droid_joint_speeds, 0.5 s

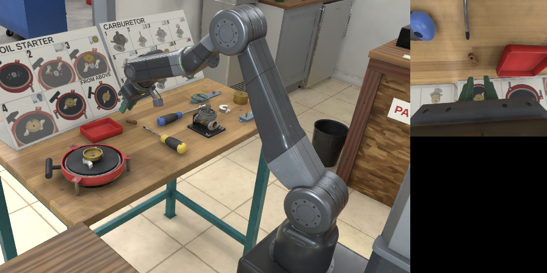R joints -6 44 68 0 34 1, 764 10 55, 54 6 -84, -10 100 0, 22. Torso joints 385. Base. Camera -216 750 669, 56 -66 -50, -73 -68 8

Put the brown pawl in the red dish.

[0.01, 0.06, 0.04, 0.00, -0.09, -0.03, 0.80, 0.000, 0.000, 0.000, 0.000]
